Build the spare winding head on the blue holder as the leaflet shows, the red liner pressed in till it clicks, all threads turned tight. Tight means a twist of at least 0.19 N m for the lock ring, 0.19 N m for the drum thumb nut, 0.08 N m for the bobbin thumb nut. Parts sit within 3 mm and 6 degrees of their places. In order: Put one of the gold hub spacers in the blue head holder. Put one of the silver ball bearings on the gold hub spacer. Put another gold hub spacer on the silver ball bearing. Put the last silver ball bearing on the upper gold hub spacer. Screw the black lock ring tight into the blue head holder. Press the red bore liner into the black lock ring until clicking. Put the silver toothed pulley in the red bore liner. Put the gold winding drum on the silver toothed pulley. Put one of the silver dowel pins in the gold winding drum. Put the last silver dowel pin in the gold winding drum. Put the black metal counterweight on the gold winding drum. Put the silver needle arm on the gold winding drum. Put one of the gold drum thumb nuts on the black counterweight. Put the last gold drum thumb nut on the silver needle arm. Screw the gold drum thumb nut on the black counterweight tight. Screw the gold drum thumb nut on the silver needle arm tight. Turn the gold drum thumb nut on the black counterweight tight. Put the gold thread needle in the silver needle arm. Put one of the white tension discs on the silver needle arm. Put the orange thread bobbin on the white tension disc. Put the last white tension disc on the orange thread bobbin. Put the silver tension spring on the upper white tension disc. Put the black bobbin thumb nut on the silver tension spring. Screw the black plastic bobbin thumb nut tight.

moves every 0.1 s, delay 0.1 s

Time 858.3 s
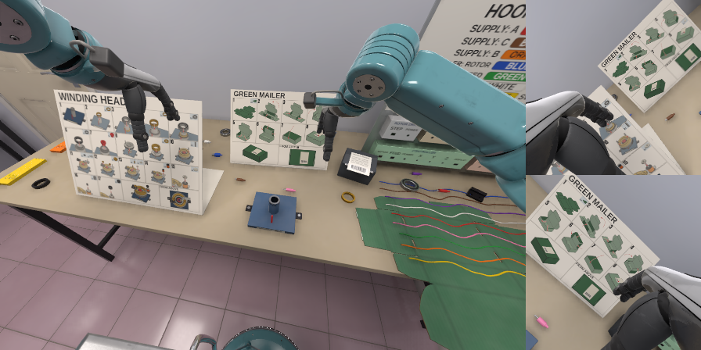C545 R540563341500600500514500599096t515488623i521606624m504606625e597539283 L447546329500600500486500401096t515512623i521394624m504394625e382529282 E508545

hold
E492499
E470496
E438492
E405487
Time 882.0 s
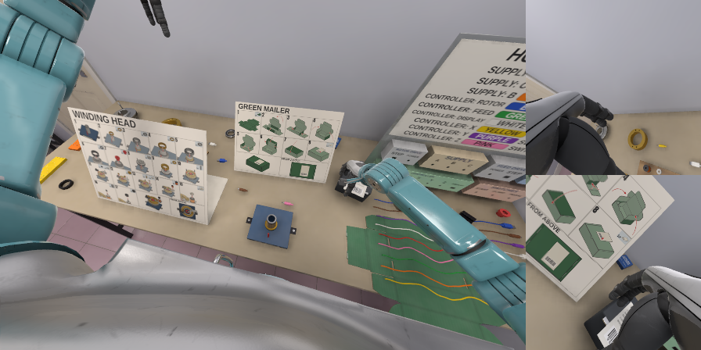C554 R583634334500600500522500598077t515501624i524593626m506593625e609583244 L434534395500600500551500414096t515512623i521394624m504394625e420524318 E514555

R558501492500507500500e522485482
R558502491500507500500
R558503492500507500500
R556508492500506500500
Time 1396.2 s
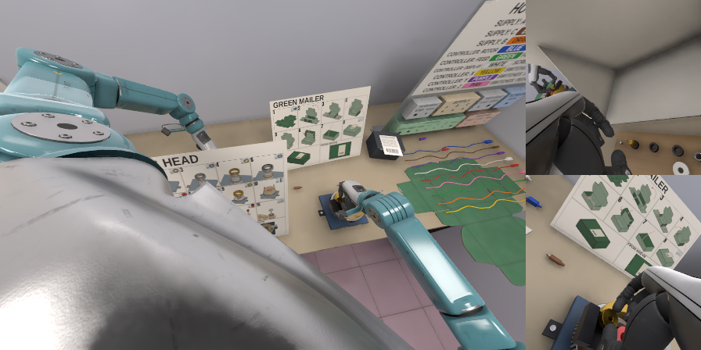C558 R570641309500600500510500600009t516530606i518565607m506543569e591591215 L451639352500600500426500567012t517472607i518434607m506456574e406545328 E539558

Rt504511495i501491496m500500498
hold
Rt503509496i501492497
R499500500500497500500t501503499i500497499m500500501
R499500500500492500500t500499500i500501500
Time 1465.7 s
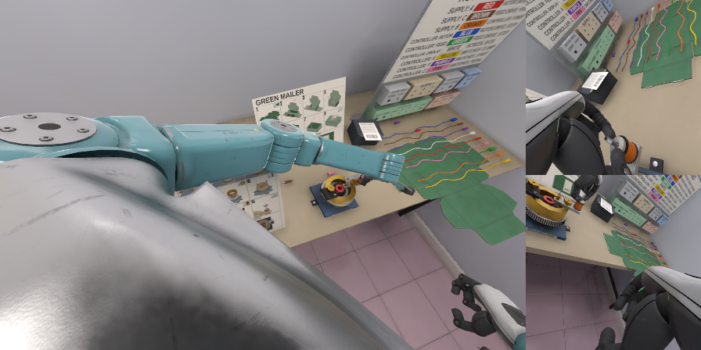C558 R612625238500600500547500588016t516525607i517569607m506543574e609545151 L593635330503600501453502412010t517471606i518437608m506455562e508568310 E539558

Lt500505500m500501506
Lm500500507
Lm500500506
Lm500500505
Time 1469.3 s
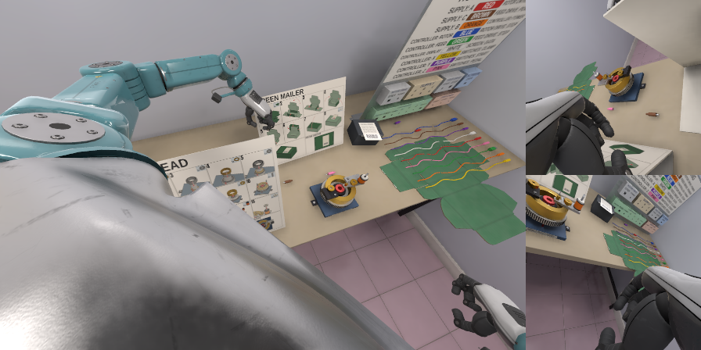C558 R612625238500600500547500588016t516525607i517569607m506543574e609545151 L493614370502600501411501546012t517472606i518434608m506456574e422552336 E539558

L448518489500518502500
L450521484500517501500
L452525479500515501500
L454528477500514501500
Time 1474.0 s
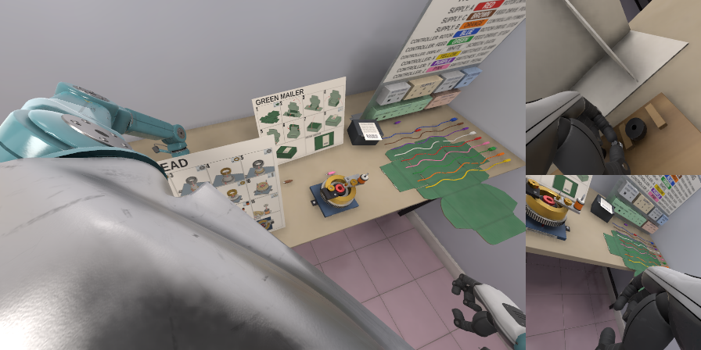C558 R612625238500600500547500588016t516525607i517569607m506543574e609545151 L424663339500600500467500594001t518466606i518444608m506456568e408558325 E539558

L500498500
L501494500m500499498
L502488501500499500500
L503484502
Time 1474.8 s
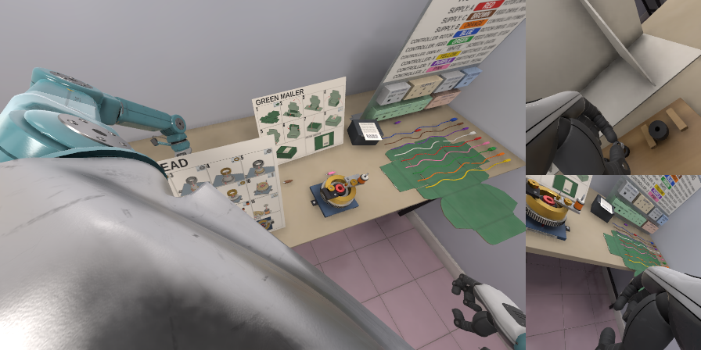C558 R612625238500600500547500588016t516525607i517569607m506543574e609545151 L431651343500600501461499592001t518466606i519444608m506455565e405551325 E539558

L536475519499491500500
L538476520499490500500
L538476521500490500500
L538476521500490500500
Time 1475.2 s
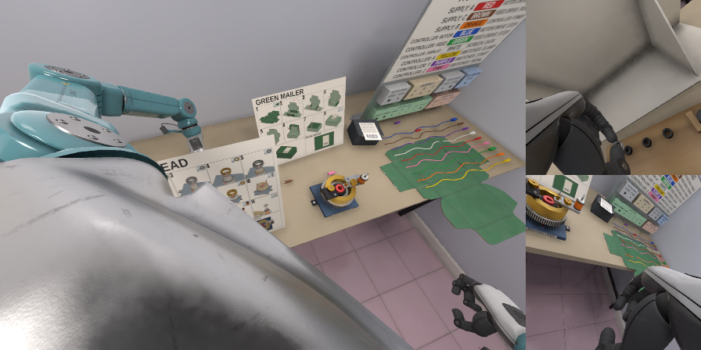C558 R612625238500600500547500588016t516525607i517569607m506543574e609545151 L446641351499600500449500586001t518466606i519444608m506455565e408550327 E539558

L538475520500490499500
L539475520500491499500
L538475521500491500500t500496499i501504498m500500499e515500510
L538476521500490500500
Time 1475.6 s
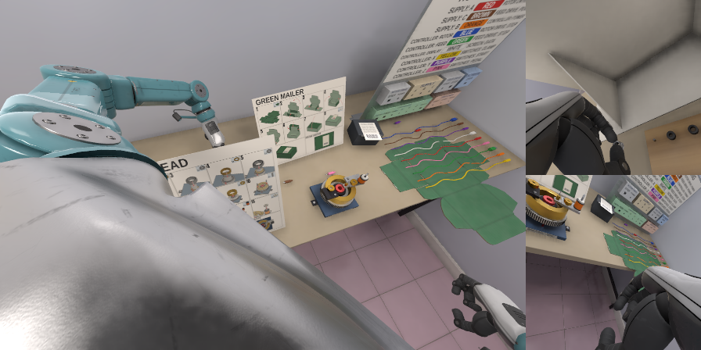C558 R612625238500600500547500588016t516525607i517569607m506543574e609545151 L462630359500600500437500578001t518466606i519444608m506455565e413551331 E539558

L538476521500490500500
L538476520500490500500
L538476519500490500500
L539477518500489500500
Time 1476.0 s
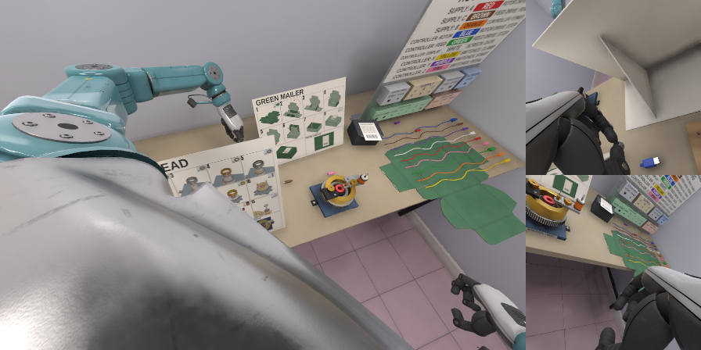C558 R612625238500600500547500588016t516525607i517569607m506543574e609545151 L479620368499600499427500568001t518466607i519444608m506455564e421552335 E539558

L541480513501487499500
L543483508501485499500
L545487501500483500500
L547490497500481500500e511498505
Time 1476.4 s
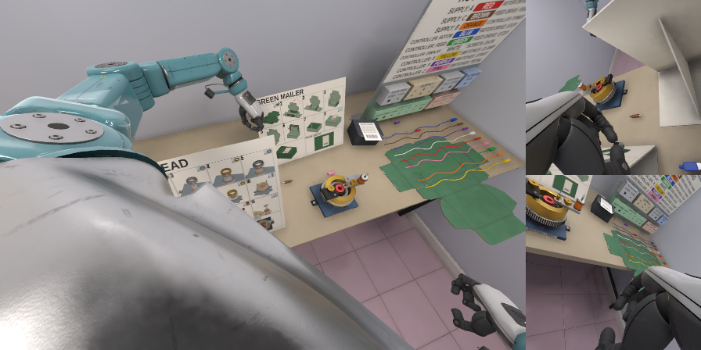C558 R612625238500600500547500588016t516525607i517569607m506543574e609545151 L497613371499600500414500551001t518466607i519444608m506455564e428553338 E539558

L548492494500479500500
L548492492500479499500
L548492492501479499500
L548492492501479500500
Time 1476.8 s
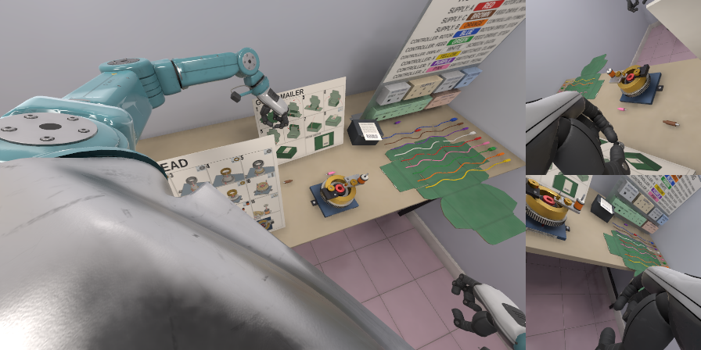C558 R612625238500600500547500588016t516525607i517569607m506543574e609545151 L517609368500600500403500523001t518466607i519444608m506455564e434553340 E539558

L549492492500478500500
L549493492500478499500
L549492493500479499500
L548492493500479499500e535497505
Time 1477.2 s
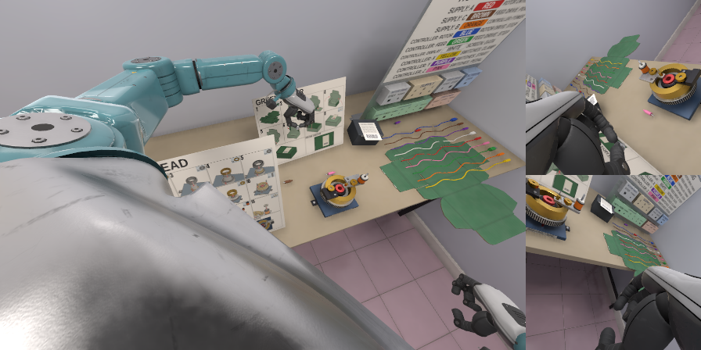C558 R612625238500600499547500588016t516525607i517569607m506543574e609545151 L537606365500600500400500492001t518465607i519444608m506455564e446553343 E539558

L548492493500478500500
L548493492500478500500
L549493492500478500500
L548493493501478500500
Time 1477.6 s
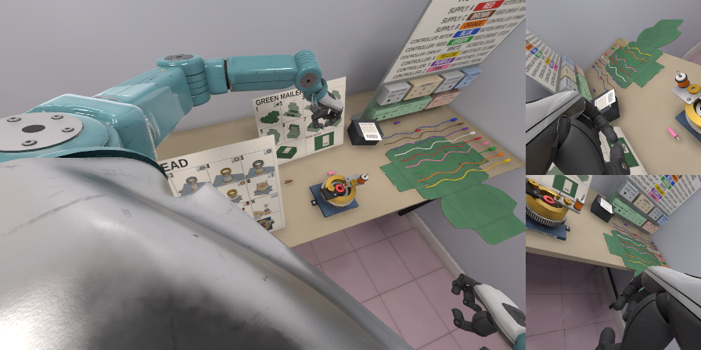C558 R612625238500600499547500588016t516525607i517569607m506543574e609545151 L558603361500600499408499462001t518465607i519444608m506455564e464552343 E539558

L546495491501479500500
L543499488500479500500
L538505483500480500500
L532513477501482500500
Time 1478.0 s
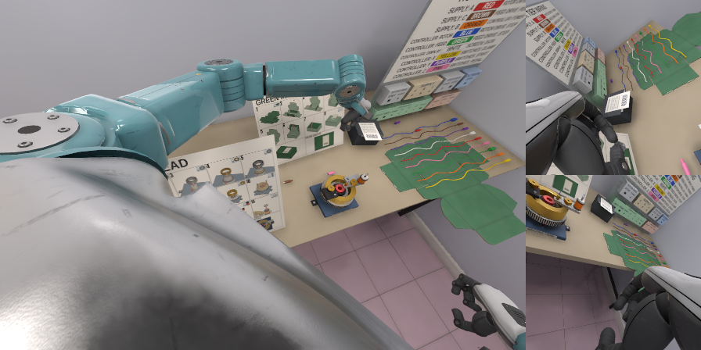C558 R612625238500600499547500588016t516525607i517569607m506543574e609545151 L576602356500600499423500436001t518465607i519444608m506455564e484553337 E539558

L526521471501483500500e535508479
L521526467500483500500e532509478
L519528464500484500500e531513474
L518529464500485500500
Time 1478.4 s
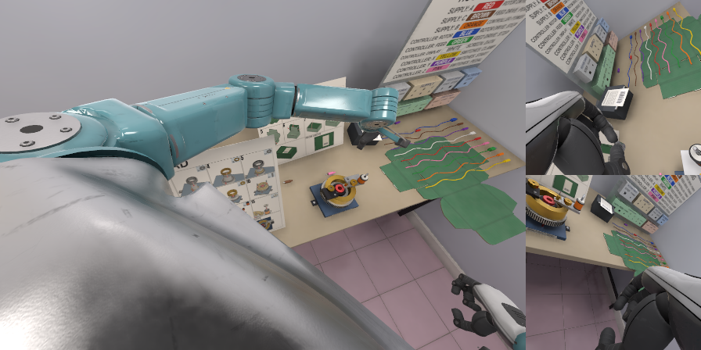C558 R612625238500600500547500588016t516525607i517569607m506543574e609545151 L586612343500600499441499420001t518465607i519444608m506455564e498557327 E539558

L517525467500486500500
L514522472500488500500
L510515480501492500500
L506510488501495500500
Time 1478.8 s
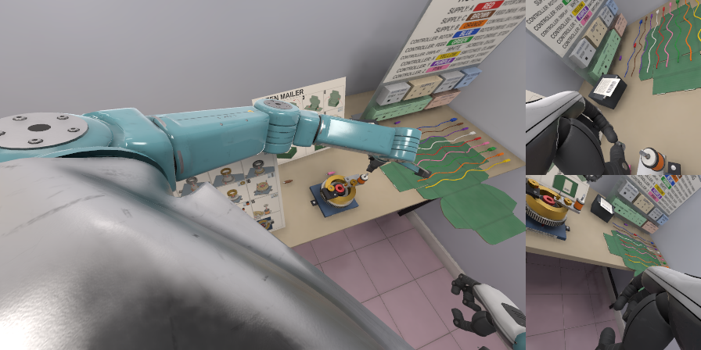C558 R612625238500600500547500588016t516525607i517569607m506543574e608545151 L592621331500600500455500411001t518465607i519444608m506455564e508562315 E539558

L503504494
L501502498
hold
hold
hold
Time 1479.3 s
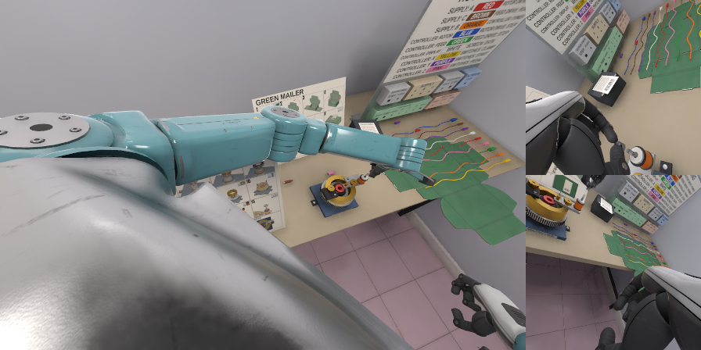C558 R612625238500600500547500588016t516525607i517569607m506543574e609545151 L593623330500600500457500410001t518465607i519444608m506455564e509562313 E539558

L500501501499500500500
L500503502498500501500
L500505502498500501500
L500507502498500501500
L500509501
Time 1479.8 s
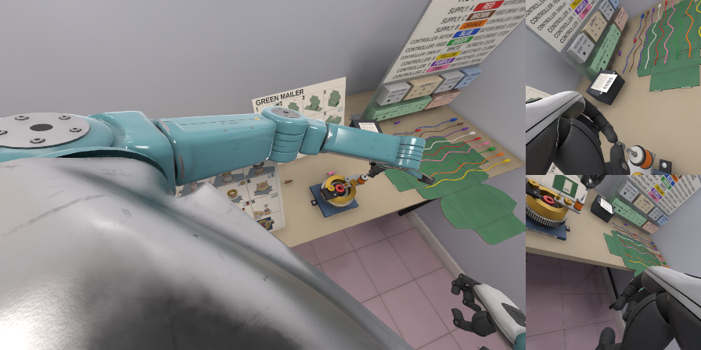C558 R612625238500600500547500588016t516525607i517569607m506543574e609545151 L593624330499600498457498410001t518465607i519444608m506455564e510563312 E539558

L500510501
L500510500
L500510500
L499510500
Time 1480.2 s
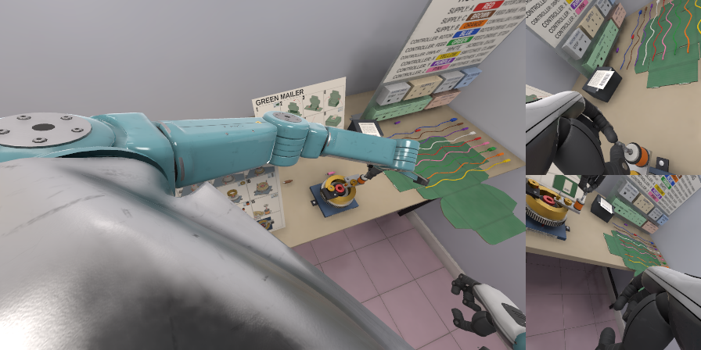C558 R612625238500600500547500588016t516525607i517569607m506543574e609545151 L593628330499600497457497410001t518465607i519444608m506455564e510564310 E539558

L500510500
L500507500
L500504500
L500502500
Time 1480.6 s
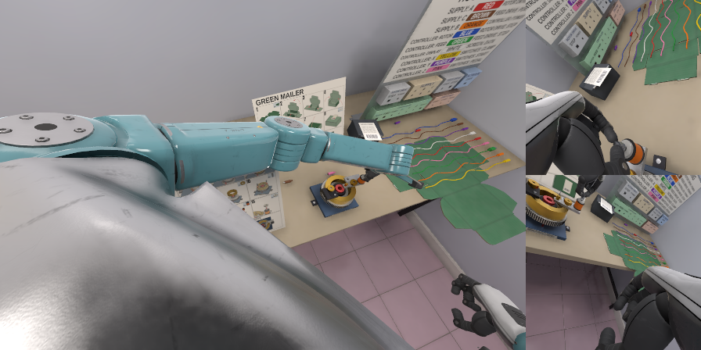C558 R612625238500600500547500588016t516525607i517569607m506543574e609545151 L593632330499600497457497410001t518465607i519444608m506455564e511565309 E539558

hold
hold
hold
hold
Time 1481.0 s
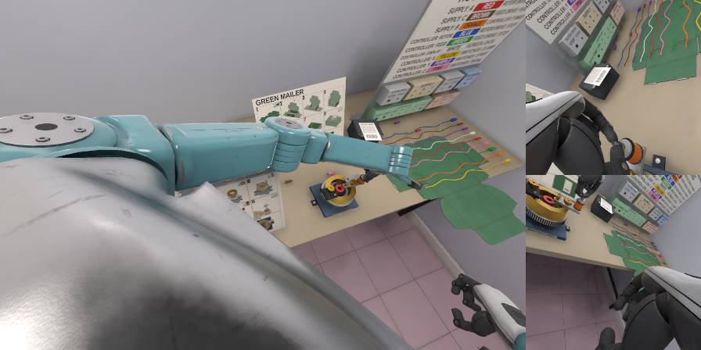C558 R612625238500600500547500588016t516525607i517569607m506543574e609545151 L593632330499600497457497410001t518465607i519444608m506455564e511565309 E539558

Lt500498499i500502499
Lt500499500i500501500
Lt500501500i500499500
Lt500502500i500498500
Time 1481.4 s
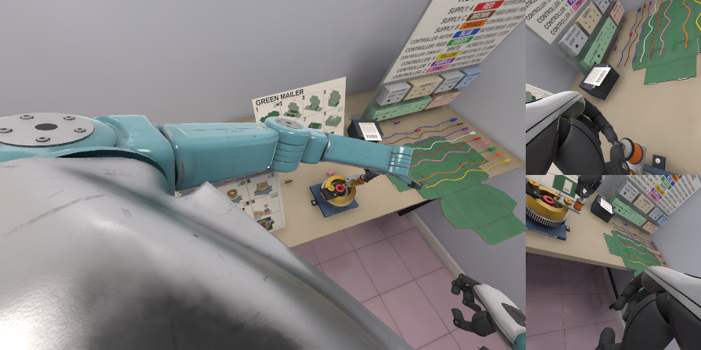C558 R612625238500600500547500588016t516525607i517569607m506543574e609545151 L593632330499600497457497410001t518466607i519444608m506455564e511565309 E539558

Lt500503500i500497500
Lt500505500i499493500m500501503
Li499493500m500501506
Lt500502500m500501507
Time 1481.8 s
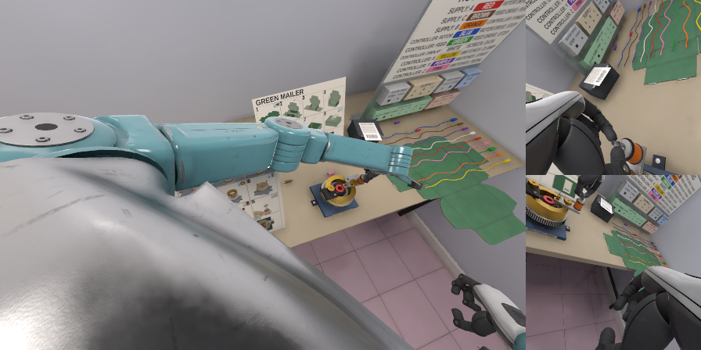C558 R612625238500600500547500588016t516525607i517569607m506543574e609545151 L593632330499600497457497410006t518469607i518440608m506456565e511565309 E539558

Lm500500506
Lm500500504
Lm500500503
hold
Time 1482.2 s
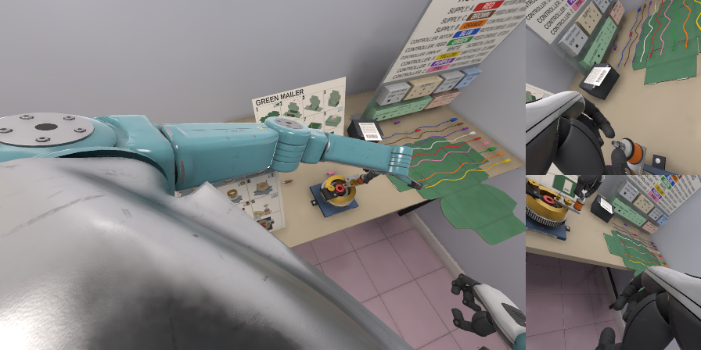C558 R612625238500600500547500588016t516525607i517569607m506543574e609545151 L593632330499600497457497410009t518470607i518436608m506457573e511565309 E539558

L500499500
L500498500
L500494500
L500489501
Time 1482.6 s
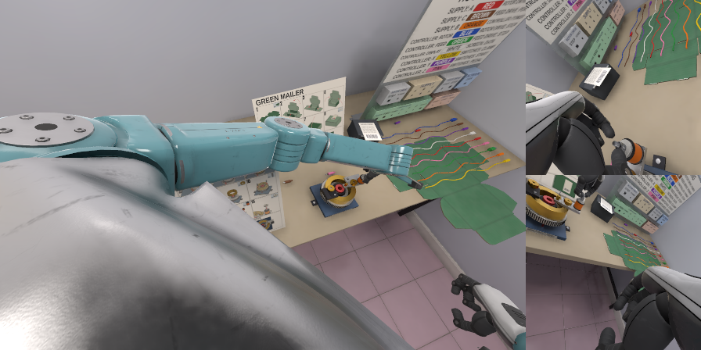C558 R612625238500600500547500588016t516525607i517569607m506543574e609545151 L593631330499600497457497410009t518470607i518436608m506457574e511565309 E539558

L498482505500501500500t499505500i499495500
L495477511500504500500t499508499i499492499e490489521
L491473520500507500500
L487470530500510500500
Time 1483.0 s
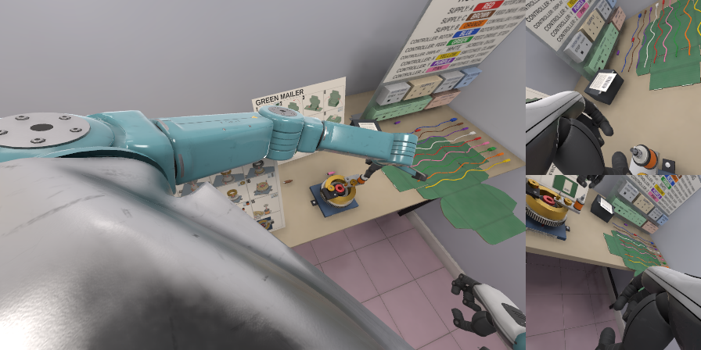C558 R612625238500600500547500588016t516525607i517569607m506543574e609545151 L591622335499600498452497412019t517477606i517429607m506457574e506561317 E539558

L484469538499513500500i500499500
L481469542500515500500
L480469543500516499500
L477472541500516499500
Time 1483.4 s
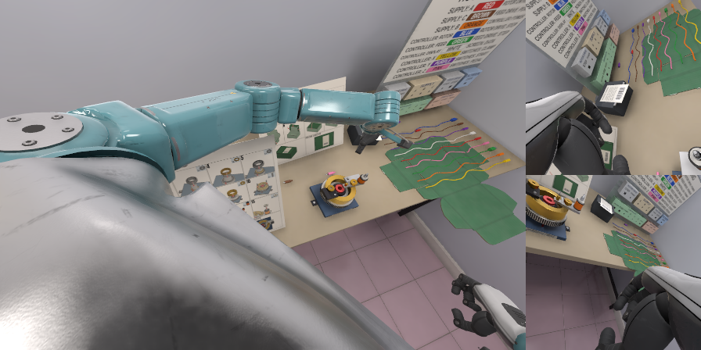C558 R612625238500600500547500588016t516525607i517569607m506543574e609545151 L583609352499600498435498424021t517478606i517428607m506457574e494555330 E539558

L472477536500517500500
L465485528500519500500e459491522
L457493519499520500500e451496520
L449501511499521500500e444500517
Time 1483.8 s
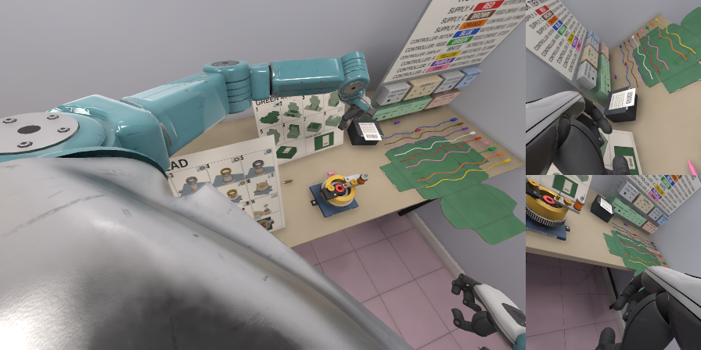C558 R612625238500600500547500588016t516525607i517569607m506543574e609545151 L569602364499600498417498444021t517478606i517428607m506457574e477552340 E539558

L445507505499522500500
L443509503500522500500
L442509502499522500500
L442509502499522500500
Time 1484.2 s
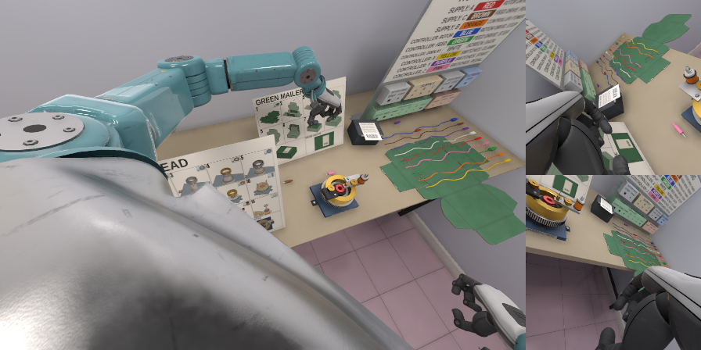C558 R612625238500600500547500588016t516525607i517569607m506543574e609544151 L546604366499600499404499473021t517478606i517428607m506457574e453553343 E539558

L442510502499523500500
L442510503499523500500
L442510503499522500500
L443510502499522500500
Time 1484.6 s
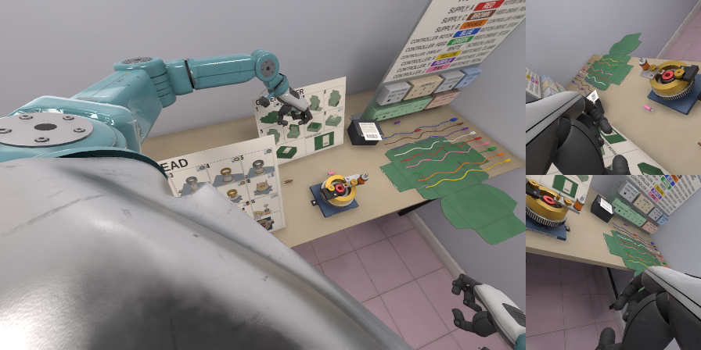C558 R612625238500600500547500588016t516525607i517569607m506543574e609544151 L522607368500600499400500505021t517478606i517428607m506457574e434552340 E539558

L442510502499523501500
L442510503499523501500
L443511501499522500500e479494492
L443512499499521500500
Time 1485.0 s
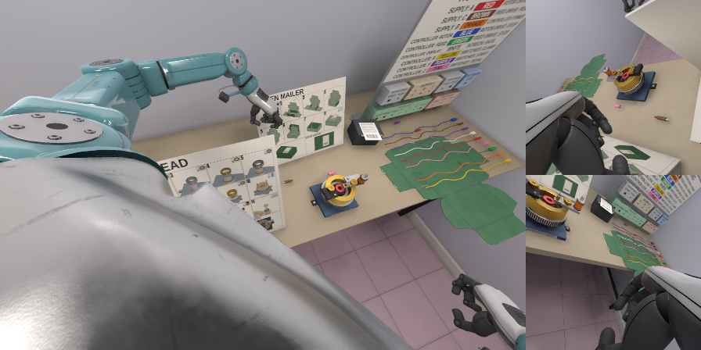C558 R612625238500600500547500588016t516525607i517569607m506543574e609545151 L498611369500600499407500537021t517478606i517428607m506457574e423551337 E539558

L445514495500519501500
L447518490500516501500
L450522484500514501500
L452524480500512501500
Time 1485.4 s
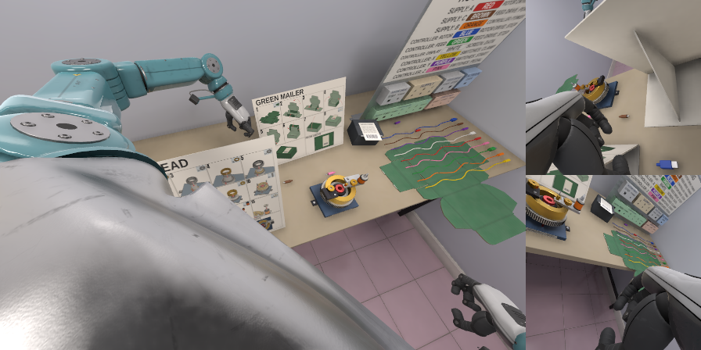C558 R612625238500600500547500588016t516525607i517569607m506543574e609545151 L475618365500600500419500558021t517478606i517428607m506457574e414549332 E539558

L453525478500510500500
L453526477499510500500
L453526476499510500500
L454526477500510500500
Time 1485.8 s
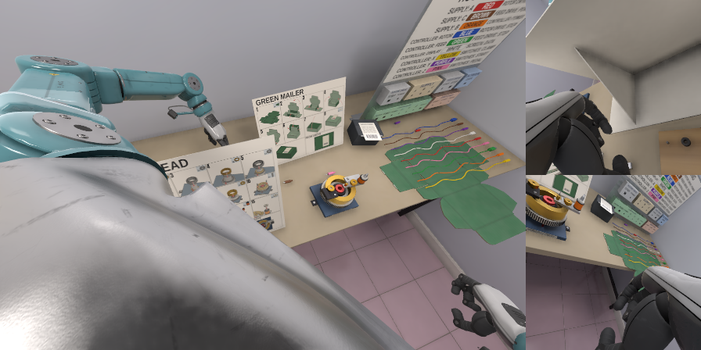C558 R612625238500600500547500588016t516525607i517569607m506543574e609545151 L455629356500600499428500570021t517478606i517428607m506457574e406545327 E539558

L454526477500509500500
L453526477500509501500
L453525477500510501500
L454525477500510500500
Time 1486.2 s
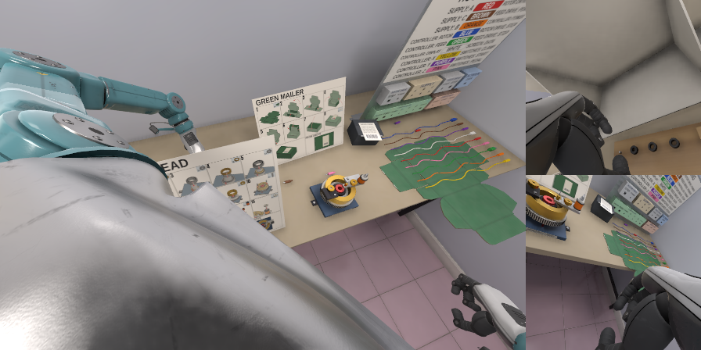C558 R612625238500600500547500588016t516525607i517569607m506543574e609545151 L436640346500600500438500579021t517478606i517428607m506457574e402543324 E539558

L456524478500509500500
L460522481501508500500
L468517484500507500500
L479512489500505501500
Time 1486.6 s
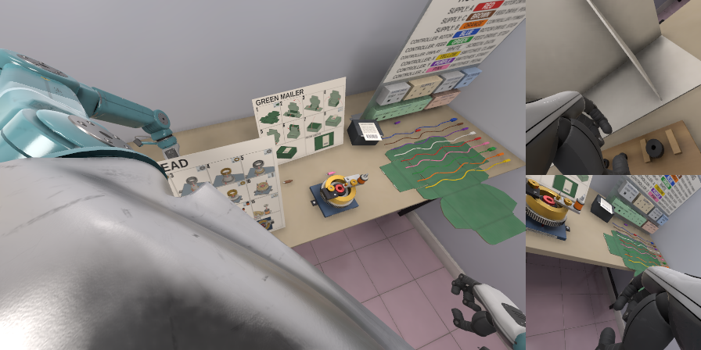C558 R612625238500600500547500588016t516525607i517569607m506543574e609545151 L419649338500600500448500585021t517478606i517428607m506457574e400544322 E539558

L488507494500503501500
hold
L499500499
hold
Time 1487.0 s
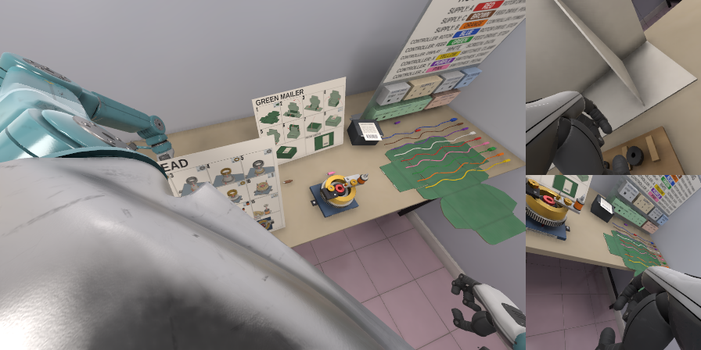C558 R612625238500600500547500588016t516525607i517569607m506543574e609545151 L416651337500600500450500587021t517478606i517428607m506457574e400545322 E539558

L500500500
hold
L500502500
L500505500
L500509501
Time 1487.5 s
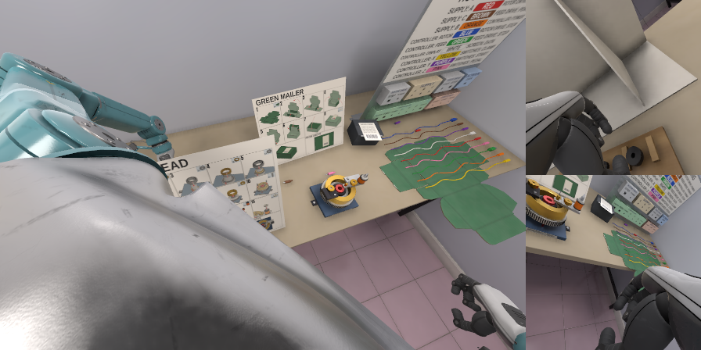C558 R612625238500600500547500588016t516525607i517569607m506543574e609545151 L416652337499600500450500587021t517478606i517428607m506457574e400546322 E539558

L501513501
L500515500
L500515500
L500514500e507511503
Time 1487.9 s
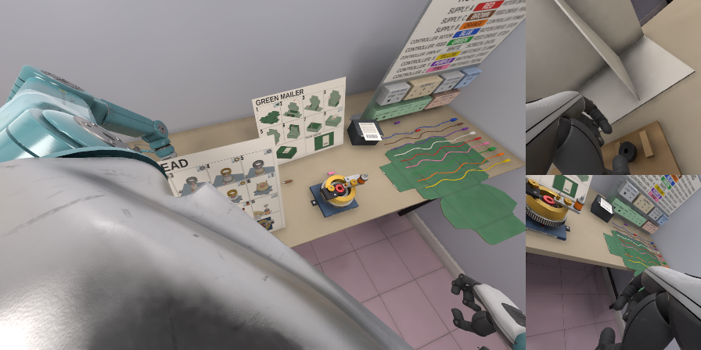C558 R612625238500600500547500588016t516525607i517569607m506543574e609545151 L416658337500600500450500587021t517478606i517428607m506457574e402551322 E539558

L500514500t500498500i500502500
L500511501t500499500i500501500
L500507499t500496499i500504499m500500498
L500503500t500501500i500501500m500500501
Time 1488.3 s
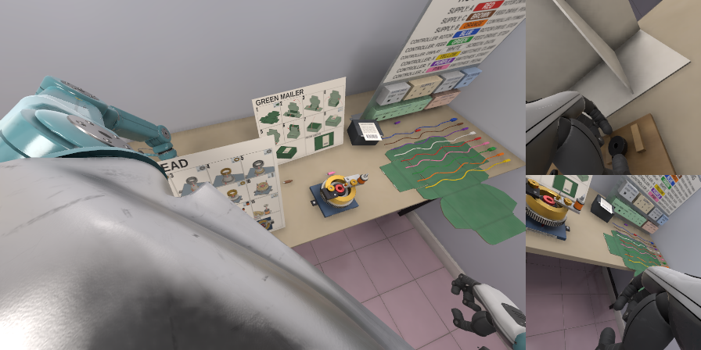C558 R612625238500600500547500588016t516525607i517569607m506543574e609545151 L416662337500600500450500587019t517477606i517430607m506457574e405555323 E539558

L500501500t500497500i500503500m500500499
Lt500500501i500500501m500500501
Lt500499500i500501500
Li500501500
Lt501496500i501505500
hold
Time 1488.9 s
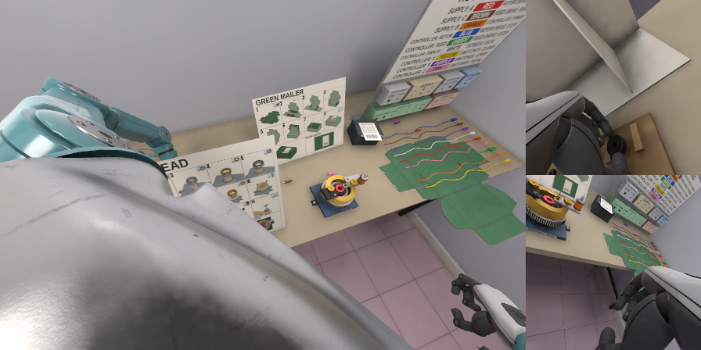C558 R612625238500600500547500588016t516525607i517569607m506543574e609545151 L416663337499600500450500587015t517475606i517433607m506457574e405555323 E539558

Li501505500
Lt500497500i500505500
Lt500501500i500501500
Lt500499499i500503499m500500499
Lm500500497
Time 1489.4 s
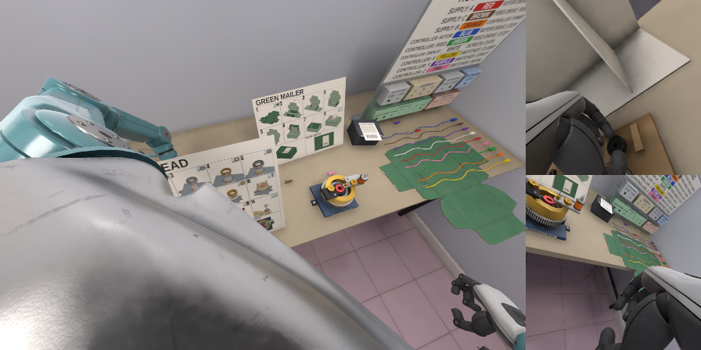C558 R612625238500600500547500588016t516525607i517569607m506543574e609545151 L416662337499600500450500587011t517473607i518437608m507457574e405555323 E539558

Lt500496499i500504499
Lm500500497
Lt500496499i501505498m500500497
L500501500500500499500
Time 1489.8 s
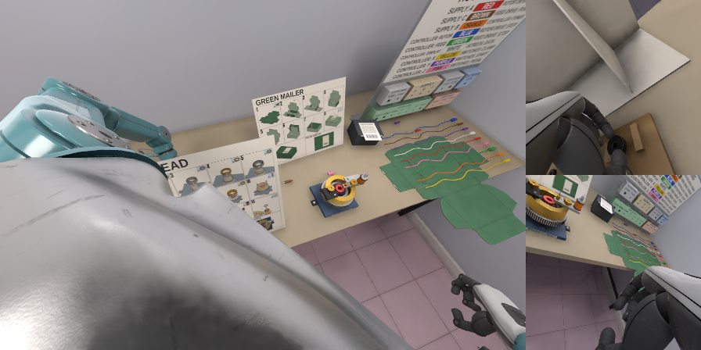C558 R612625238500600500547500588016t516525607i517569607m506543574e609545151 L416662337499600500450500587010t518472606i518437608m507457571e405555323 E539558

Lt500496498i501506497m500500498
Lm500499498
L500500500
L500497499t500495497i502508496m500499498
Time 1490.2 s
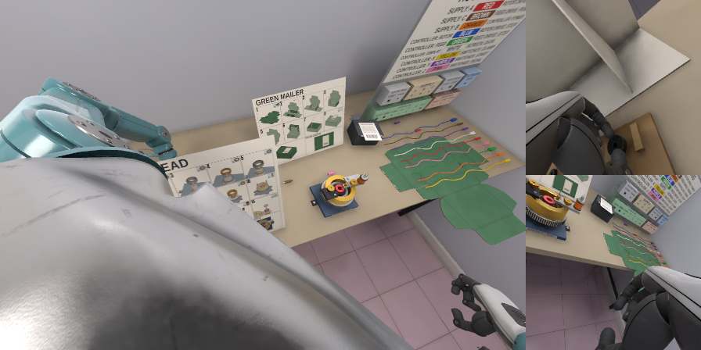C558 R612625238500600500547500588016t516525607i517569607m506543574e609545151 L416662337500600500450500587010t518471607i518436608m507456567e405555323 E539558

L501492500
L502486501t500492497i502510496m500500497
L506481503500499500500
L513478507500498500500i502511495
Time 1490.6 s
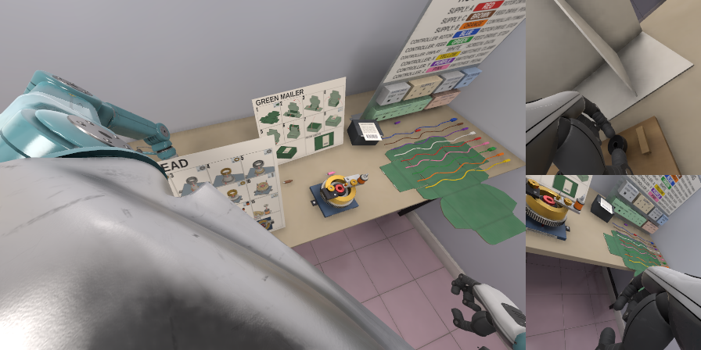C558 R612625238500600500547500588016t516525607i517569607m506543574e609545151 L417657337500600500450500587010t518471607i518437609m507456565e403550323 E539558

L521476511500497500500
L530475515500495500500t500491496m500499499
L536475518500494500500
L538475520499494500500
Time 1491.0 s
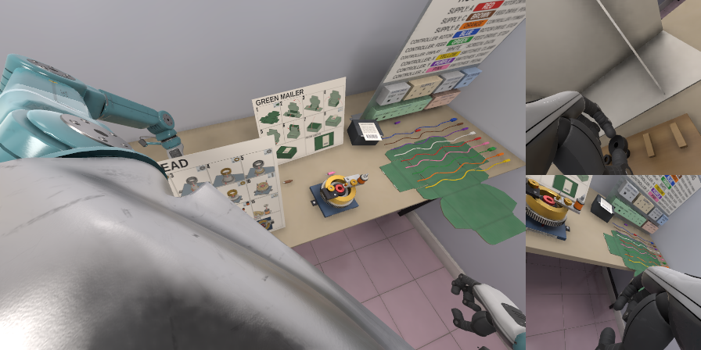C558 R612625238500600500547500588016t516525607i517569607m506543574e609545151 L428647343500600501444499583010t518471607i519437609m507455564e402545323 E539558

L539475520499494500500
L540475520500494500500
L540475520500494499500
L540475521500494499500
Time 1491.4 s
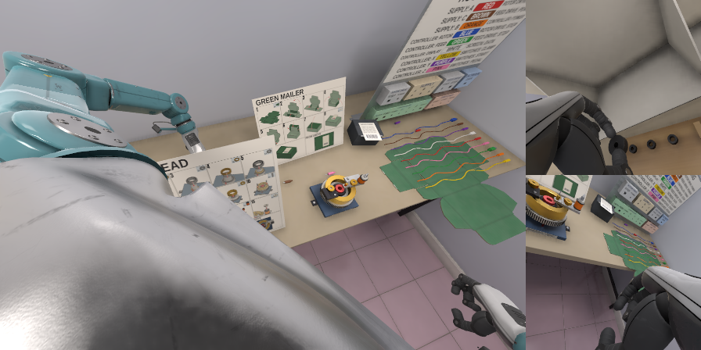C558 R612625238500600500547500588016t516525607i517569607m506543574e609545151 L445636351500600500438500578011t518471607i519437609m507455563e404545326 E539558

L540476521500494500500
L540475520500494500500
L540475520500494500500
L540475520500494500500
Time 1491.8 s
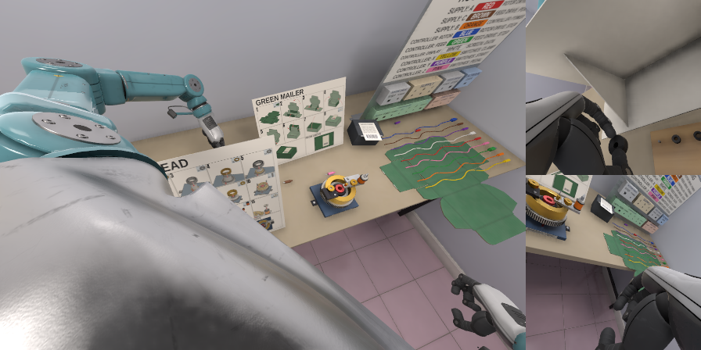C558 R612625238500600500547500588016t516525607i517569607m506543574e609545151 L462625360500600500431500572011t518471607i519437609m507455563e410548329 E539558

L540476520500494499500e520504513
L540476520500494499500e522502514
L540476519500493500500
L541479515500491500500
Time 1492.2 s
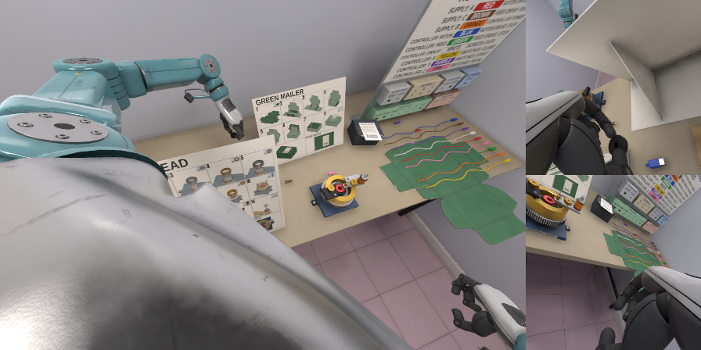C558 R612625238500600499547500588016t516525607i517569607m506543574e609544151 L479615368500600500425500566011t518471607i519437609m507455563e419549335 E539558

L544483510501489500500
L546487503501487500500
L548490498500484500500
L549493494500482499500
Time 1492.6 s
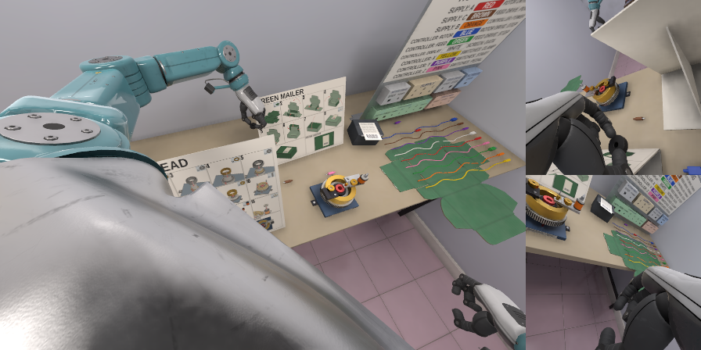C558 R612625238500600500547500588016t516525607i517569607m506543574e609544151 L498609370499600500413499550011t518471607i519437609m507455563e427551339 E539558

L550495492500481499500
L550495492500481499500
L550495492500481500500e521500506
L550495491500481500500e524498507
